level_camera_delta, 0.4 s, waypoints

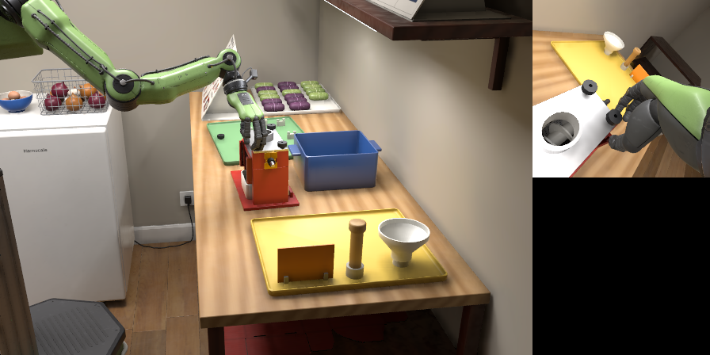R -42 569 1520, -2 100 -2, 53 0 -85, 36, tips 15 22 124, 25 77 126, 6 68 125, -10 40 66. Base. Camera 763, 0 40 91, 100 1 0

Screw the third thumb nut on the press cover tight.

R512499498498488502498t501500500i499494500m501503501r500500500 B500500500
